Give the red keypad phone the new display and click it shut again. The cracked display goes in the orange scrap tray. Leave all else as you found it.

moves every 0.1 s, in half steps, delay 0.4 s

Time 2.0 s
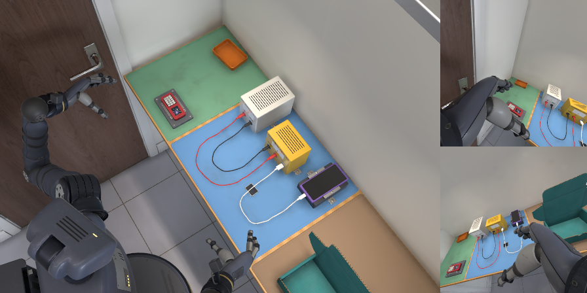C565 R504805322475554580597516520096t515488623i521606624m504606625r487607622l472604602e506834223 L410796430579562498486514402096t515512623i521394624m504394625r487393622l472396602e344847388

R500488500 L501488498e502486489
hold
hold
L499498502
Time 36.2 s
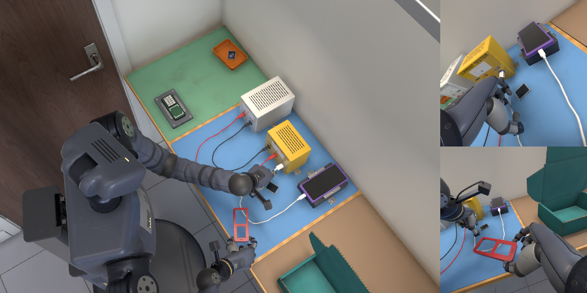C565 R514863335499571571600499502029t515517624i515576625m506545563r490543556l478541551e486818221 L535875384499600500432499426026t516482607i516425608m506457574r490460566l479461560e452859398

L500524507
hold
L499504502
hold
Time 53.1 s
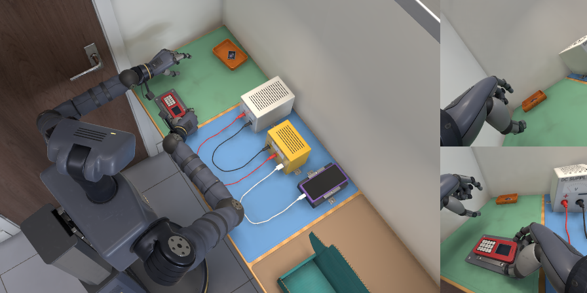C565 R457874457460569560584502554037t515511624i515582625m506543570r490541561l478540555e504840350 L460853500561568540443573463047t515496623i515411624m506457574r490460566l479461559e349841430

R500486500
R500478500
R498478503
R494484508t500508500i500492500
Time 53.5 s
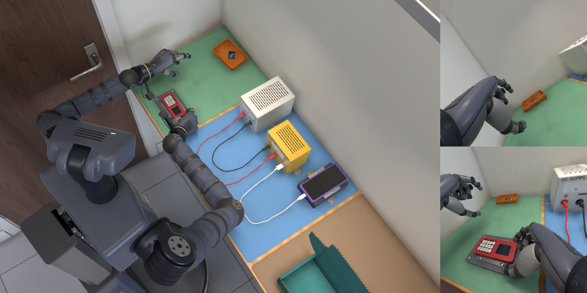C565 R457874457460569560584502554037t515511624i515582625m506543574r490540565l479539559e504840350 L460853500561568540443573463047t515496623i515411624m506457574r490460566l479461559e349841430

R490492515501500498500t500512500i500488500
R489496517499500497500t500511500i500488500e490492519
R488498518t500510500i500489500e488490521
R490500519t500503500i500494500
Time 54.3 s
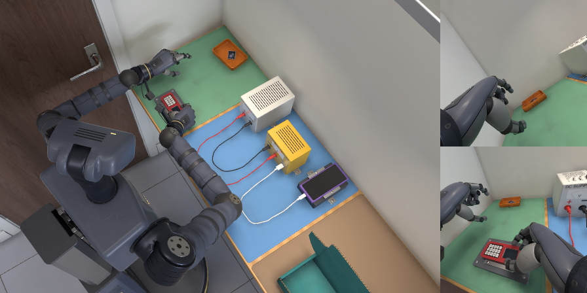C565 R455869461461570560584501554018t515523625i515569626m506543574r490540566l478539560e502838354 L460853500561568540443573463047t515496623i515411624m506457574r490460566l479461559e349841430

R492508512t500504500i500496499m499500500r500500499
R496514507t500508498i501492497m500500497r500500497l500500498
R499518502t499499500i499503500m500500501r500500501l500500501
R500520500t499497501m500500501r500500501l500500501
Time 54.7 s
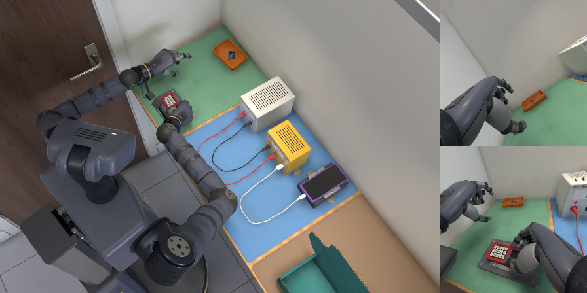C565 R452869465462570560584500554012t515527624i516564625m506543574r490540566l478539559e498837358 L460853500561568540443573463047t515496623i515411624m506457574r490460566l479461559e349841430

R503526499t498494502e496502499
R502534501t497493502i499509502e496504499
R503544502t496491503i498510503
R503546502t494491502i497512503
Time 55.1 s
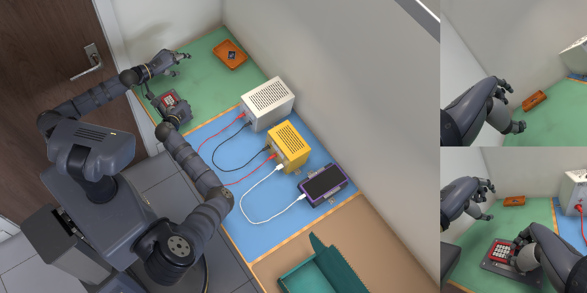C565 R451871466461570560584500554002t517533623i516558623m506543572r490540564l479539558e496837358 L460853500561568540443573463047t515496623i515411624m506457574r490460566l479461559e349841430

Rt493490502i497513503
Rt492489502i496515504
Rt491488502i496516504
Rt490487502i495518504
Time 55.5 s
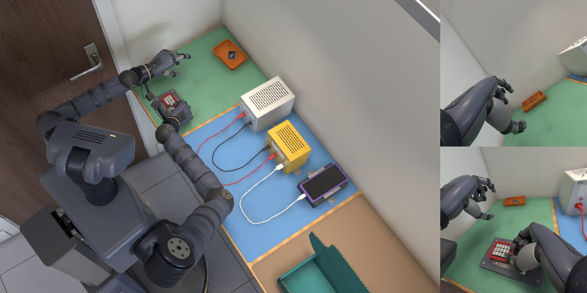C565 R451872466461569561584499555002t519533623i517558623m506543574r490540566l479539560e496838358 L460853499561568540443573463047t515496623i515411624m506457574r490460566l479461559e349841430

R501532503t489486502i494520504
R501510503t488485501i494522503
R506484502492502497500t488478500i494530501
R512456501495504497500t489470498i495538498e515478510
R522438488503508492500t502479499i499532495e523478505
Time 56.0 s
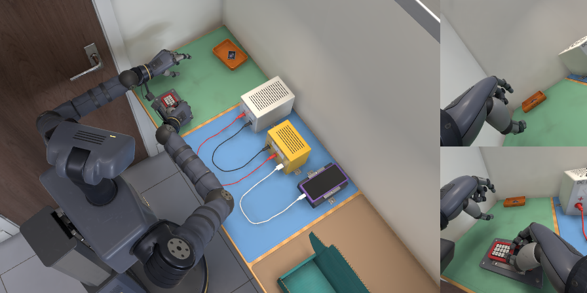C565 R451872466461568562584498555002t519533624i517557624m506543574r490540566l479539560e496838358 L460853499561568540443573463047t515496623i515411624m506457574r490460566l479461559e349841430

R537446469508516484500t507492500i502507499e524490492
R551462459512522479500t508501500i504493501e523502484
R554470459511524476500t504504500i502488502e522504481
R558476459511526476500i501493501e519504482
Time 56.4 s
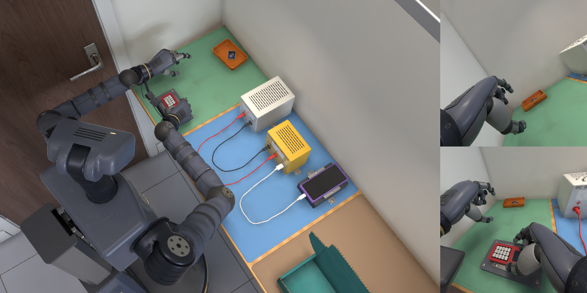C565 R452868466463571560585499553039t507511624i512587626m506543574r490540566l479539560e497836359 L460854500561568539443573463047t515496623i515411624m506457574r490460566l479461559e349842430

R559476458512528474500e518502483
R558476457512526474500e517502485
R556476458511524476500e517502485
R548482464510522481500e513500487
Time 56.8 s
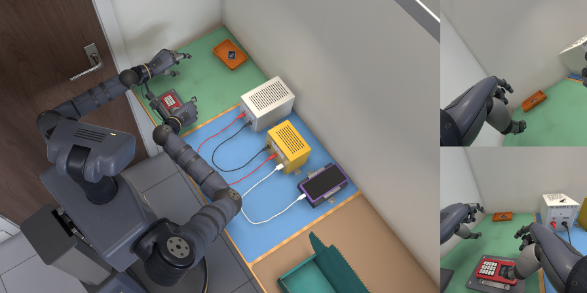C565 R462858459482570569590484540049t515503624i515592625m506543574r490540566l479539560e502835356 L460853500561568540443573463047t515496623i515411624m506457574r490460566l479461559e349841430

R535486476507516486500
R520492487504510491500
R509496494
R501500498501502498500
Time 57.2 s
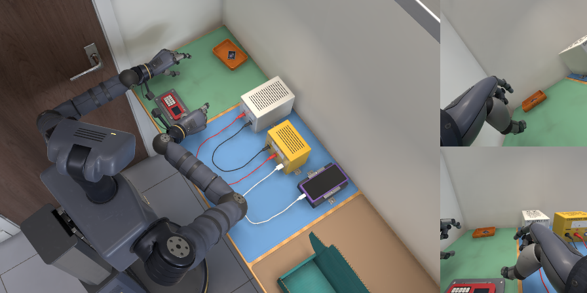C565 R476852450507565576591465521047t515504624i515589625m506543574r490540566l479539560e507835353 L460853500561568540443573463047t515496623i515411624m506457574r490460566l479461559e349841430

hold
hold
hold
hold
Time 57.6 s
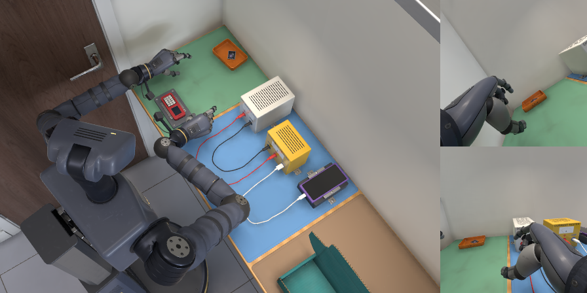C565 R481850447518561577590458512047t515504624i515589625m506543574r490540566l479539560e508835352 L460853500561568540443573463047t515496623i515411624m506457574r490460566l479461559e349841430

hold
hold
hold
hold
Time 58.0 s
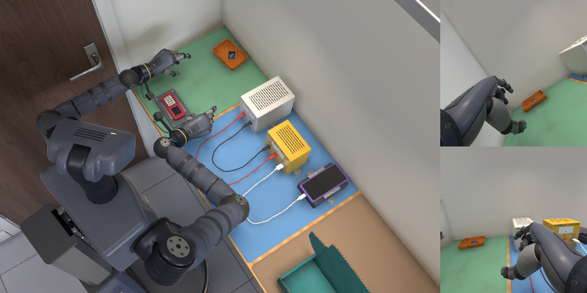C565 R481850447519561577590457512047t515504624i515589625m506543574r490540566l479539560e508835352 L460853500561568540443573463047t515496623i515411624m506457574r490460566l479461559e349841430

hold
hold
hold
hold
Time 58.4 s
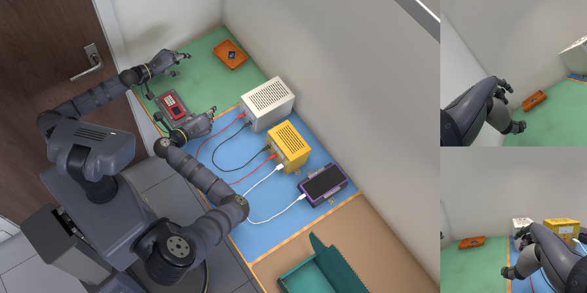C565 R481850447519561577590457512047t515504624i515589625m506543574r490540566l479539560e508835352 L460853500561568540443573463047t515496623i515411624m506457574r490460566l479461559e349841430

done
